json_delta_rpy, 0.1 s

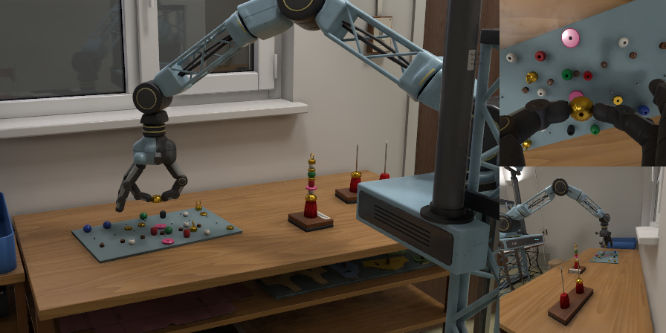R 709 505 99, 0 1 -100, 24 97 1, 26, tips 0 -27 158, 30 94 177, 0 22 160, -30 94 177. Base. Camera -875 940 629, 88 -39 -26, -41 -91 0

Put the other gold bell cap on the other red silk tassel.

{"arm": {"position": {"x": 1.1, "y": -23.2, "z": 4.4}, "rotation": {"roll": 0.0, "pitch": -0.1, "yaw": -1.4}, "grip": 0.07}}
